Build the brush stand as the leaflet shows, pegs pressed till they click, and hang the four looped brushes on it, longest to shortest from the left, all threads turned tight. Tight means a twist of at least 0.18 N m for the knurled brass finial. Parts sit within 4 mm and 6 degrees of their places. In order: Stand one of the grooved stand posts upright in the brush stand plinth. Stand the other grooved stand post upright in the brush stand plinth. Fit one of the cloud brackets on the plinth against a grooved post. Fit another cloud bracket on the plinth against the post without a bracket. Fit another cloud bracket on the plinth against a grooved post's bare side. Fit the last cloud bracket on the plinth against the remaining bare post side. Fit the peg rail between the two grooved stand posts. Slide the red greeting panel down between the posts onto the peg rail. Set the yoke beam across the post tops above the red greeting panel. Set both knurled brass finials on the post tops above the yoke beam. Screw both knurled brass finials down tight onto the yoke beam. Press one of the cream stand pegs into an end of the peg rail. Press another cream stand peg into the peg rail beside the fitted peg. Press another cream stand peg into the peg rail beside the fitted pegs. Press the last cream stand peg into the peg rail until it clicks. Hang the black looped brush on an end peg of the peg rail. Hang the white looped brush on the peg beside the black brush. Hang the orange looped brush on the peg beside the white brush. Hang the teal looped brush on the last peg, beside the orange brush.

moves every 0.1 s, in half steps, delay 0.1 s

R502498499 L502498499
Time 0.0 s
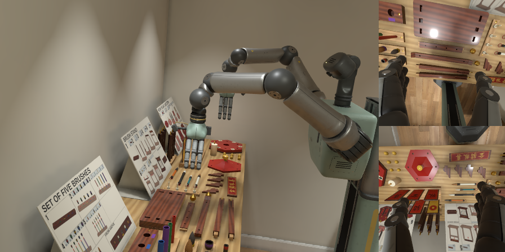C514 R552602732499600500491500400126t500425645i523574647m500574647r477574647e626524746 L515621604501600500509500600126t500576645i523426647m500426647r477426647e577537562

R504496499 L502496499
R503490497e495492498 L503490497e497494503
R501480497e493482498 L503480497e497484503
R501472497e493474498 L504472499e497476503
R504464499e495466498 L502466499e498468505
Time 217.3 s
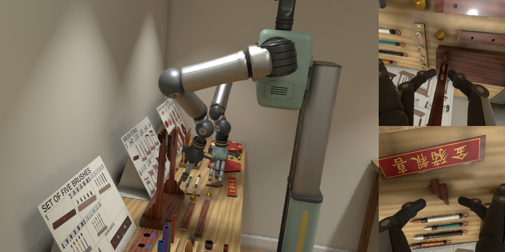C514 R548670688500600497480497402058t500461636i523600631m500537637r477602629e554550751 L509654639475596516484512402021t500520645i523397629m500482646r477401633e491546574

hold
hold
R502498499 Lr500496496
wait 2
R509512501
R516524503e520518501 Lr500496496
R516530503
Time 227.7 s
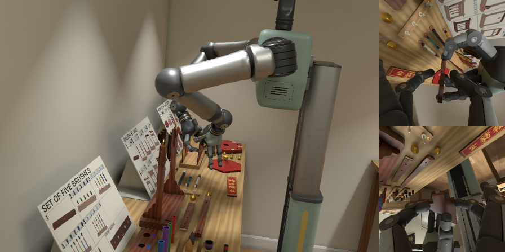C514 R524632662552570451575490565041t500471629i523578645m500529632r477578645e528528738 L527626659479573565452434559027t500523645i523398629m500479646r477397629e490544558

Lt500495500m500504500
Lt500495500
Lm500504500
Lt500495500m500504500
Lt500495500m500504500
Lm500504500
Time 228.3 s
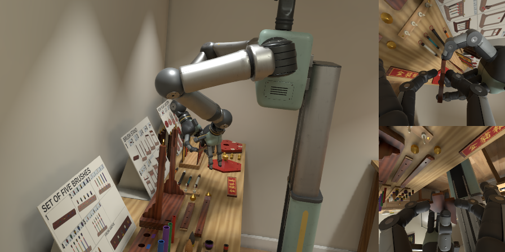C514 R524632662552570451575490565041t500471629i523578645m500529632r477578645e528528738 L527626659479573565453434559013t500516645i523398629m500485646r477397629e490544558

Lt500495500m500504500
Lt500501500m500504500
Lt500501500m500504500
Lm500504500
Lm500504500
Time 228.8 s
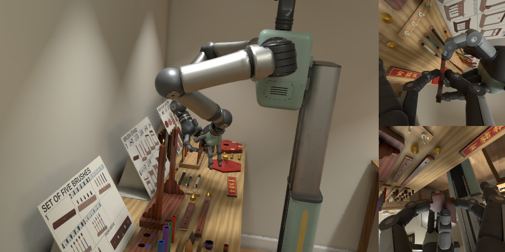C514 R524632662552570451575490565041t500471629i523578645m500529632r477578645e528528738 L527626659479573565453434559007t500514645i523398629m500490646r477397629e490544558

Lt500490496i500502502m500513494r500501501
Lt500480491i500506505m500526485r500504504
Lt500473485m500535475r500507506
Li500506505m500534476r500507506
Lt500474486i500506505m500535476r500506505
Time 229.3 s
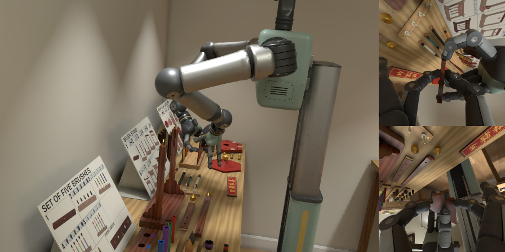C514 R524632662552570451575490565041t500471629i523578645m500529632r477578645e528528738 L527626659479573565452434559001t500512644i523402633m500493646r477402633e490544558

Lt500475486i500507505r500507505
Li500507505r500506504
Li500507504r500505503
Li500507504r500505503
Li500506504r500506503
